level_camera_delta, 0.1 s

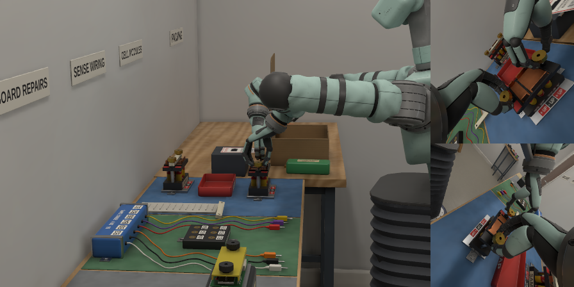R 127 485 2103, 1 100 1, -16 1 -99, 22, tips 13 23 104, 20 59 105, 5 57 105. L 115 484 1998, 1 100 0, 97 0 -26, 23, tips 13 -22 104, 20 -57 105, 5 -58 105. Base. Camera 588, 0 21 98, 100 2 0

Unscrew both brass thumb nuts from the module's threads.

R501500499500558501506t500497500i500503500m500503500 L500500498500558500504t500501500i500498500m500498500 B500500500
